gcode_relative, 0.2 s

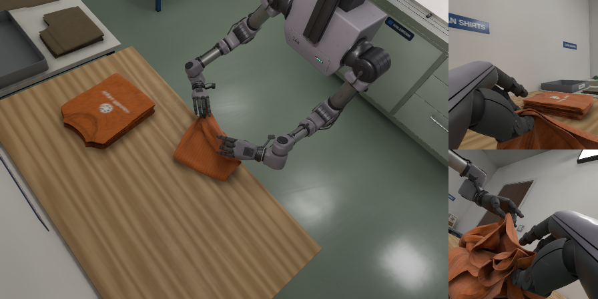R 355 -212 48, 39 75 -53, 34 42 84, 20, tips 17 39 123, 25 96 127, 5 52 128, -13 69 122, -33 70 110. L 437 5 160, 10 -80 -60, -75 34 -58, 14, tips 17 -44 123, 25 -94 128, 5 -51 127, -13 -69 122, -37 -90 109. Base. Camera 1123 479 1362, -45 -31 -84, -74 65 16

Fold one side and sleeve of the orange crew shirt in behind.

T1 G91 G1 X-11.2 Y-1.1 Z-15.0 A-0.4 B-3.2 C0.3 S5.0
T2 G91 G1 X-5.0 Y-2.8 Z-5.3 A0.0 B-0.7 C0.0 S0.0
